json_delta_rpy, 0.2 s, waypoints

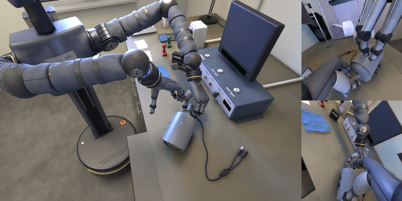R 518 259 164, 19 -8 -98, -12 99 -11, 96, tips 15 -12 123, 21 106 124, 4 106 125, -13 107 122, -28 104 102. L 547 364 59, 13 -44 -89, -99 4 -16, 23, tips 24 -25 124, 14 -67 127, 1 -59 127, -12 -50 122, -27 -51 110. Camera 831 40 607, -59 31 -74, 52 85 -6

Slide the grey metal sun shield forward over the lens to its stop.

{"right": {"position": {"x": 0.1, "y": 1.1, "z": -1.3}, "thumb": {"thumb_x": -0.1, "thumb_y": 0.0, "thumb_z": 0.0}}, "left": {"position": {"x": -11.6, "y": -6.5, "z": -3.3}, "rotation": {"roll": -0.2, "pitch": 1.3, "yaw": -1.6}, "grip": 0.08, "thumb": {"thumb_x": -4.0, "thumb_y": -37.0, "thumb_z": -15.0}, "index": {"index_x": 5.0, "index_y": 33.0, "index_z": -11.0}, "middle": {"middle_x": 3.0, "middle_y": 17.0, "middle_z": -7.0}, "ring": {"ring_x": 0.0, "ring_y": 3.0, "ring_z": 0.0}, "little": {"little_x": -0.2, "little_y": 1.3, "little_z": 0.0}}}
